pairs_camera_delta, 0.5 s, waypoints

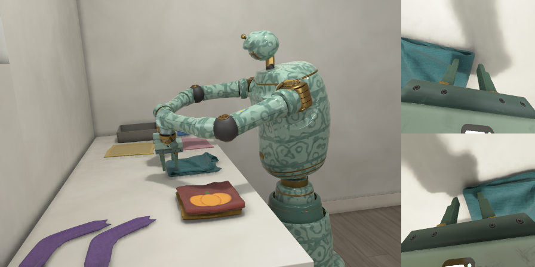R -156 115 1592, 8 99 7, 99 -9 12, 40. L -128 141 1444, 3 93 36, -99 8 -13, 40. Base. Camera 1282, -6 -97 -22

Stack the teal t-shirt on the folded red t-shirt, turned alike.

R: position x=+3 y=+14 z=+3 rotation rx=-0.1 ry=+0.0 rz=-0.2 | L: position x=+7 y=+15 z=+3 rotation rx=-0.1 ry=-0.1 rz=+0.2 | base forward=+0 left=+0 turn_left=+0.0
